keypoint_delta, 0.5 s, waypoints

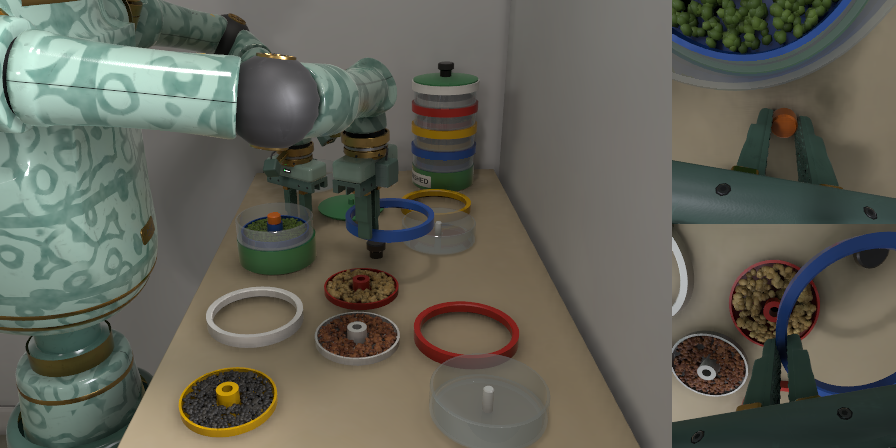R 35 398 890, 1 100 0, 55 -1 83, 8. L -87 481 1126, 0 100 0, -78 -1 63, 22. Base. Camera 1324, -1 40 92, 100 4 0

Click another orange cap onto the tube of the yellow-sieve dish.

R385475540509500500490500499 L492455523521501491478500510 B500500500
